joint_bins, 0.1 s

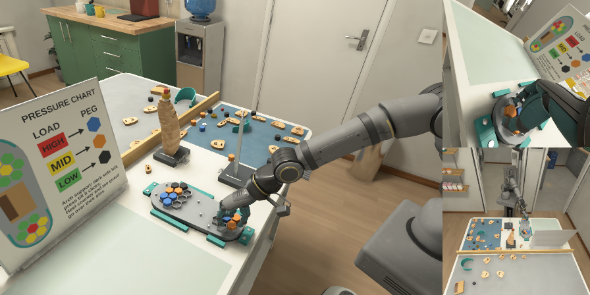R joints -43 33 4 94 0 17 -4, 419 412 43, 0 0 -100, 64 77 0, 21, tips 13 16 104, 13 62 105, 5 37 61. Torso joints 514. Base. Camera 118 751 596, 60 -56 -58, -65 -76 7

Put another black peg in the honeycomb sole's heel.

129 126 128 128 128 130 128 65 128 128 128 128 128 128 128 128 128 128 128 128 128
